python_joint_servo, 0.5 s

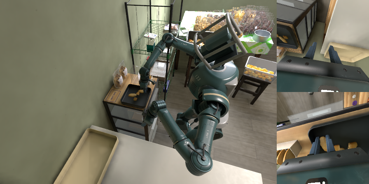R joints 105 16 -124 89 -73 61 -112, 481 -66 909, 0 1 -100, 8 100 1, 20. L joints 112 82 -101 134 -98 79 -132, 393 304 1048, 41 -4 -91, 9 100 0, 42. Torso joints 411. Base. Camera 237 780 1874, 23 -63 -74, -96 -26 -8
right.servo_j([1.836, 0.280, -2.166, 1.547, -1.266, 1.067, -1.951])
right.gripper.move(0.020)
left.servo_j([1.958, 1.440, -1.771, 2.339, -1.718, 1.375, -2.311])
left.gripper.move(0.042)
torso.move(0.411)
base.move(0.000, 0.000, 0.000)

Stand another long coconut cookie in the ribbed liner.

right.servo_j([1.805, 0.261, -2.150, 1.446, -1.247, 1.095, -2.023])
right.gripper.move(0.017)
left.servo_j([1.957, 1.437, -1.772, 2.337, -1.719, 1.375, -2.311])
